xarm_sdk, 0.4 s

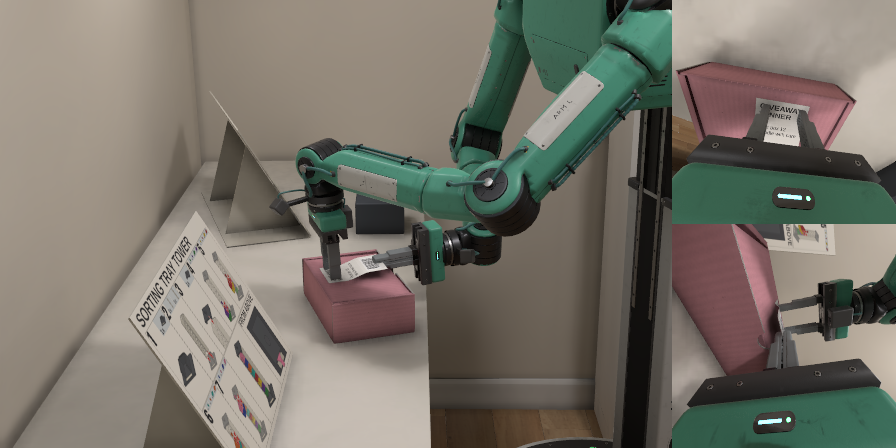R 480 -29 90, 100 1 -6, 6 0 100, 0. L 572 -32 88, -6 -1 -100, 0 -100 1, 41. Base. Camera 980 1708 812, -22 -92 -34, -97 24 -3
right.set_servo_cartesian([480.3, -29.4, 89.8, 93.6, 0.0, 90.3])
right.set_gripper_position(1)
left.set_servo_cartesian([572.2, -32.4, 88.4, 179.6, 3.5, 0.2])
left.set_gripper_position(316)
base.move(0.0, 0.0, 0.0)

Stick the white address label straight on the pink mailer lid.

right.set_servo_cartesian([480.0, -29.8, 95.5, 93.4, -0.1, 90.3])
right.set_gripper_position(109)
left.set_servo_cartesian([572.4, -32.1, 80.3, 179.8, 3.1, 0.3])
base.move(0.0, 0.1, 0.0)
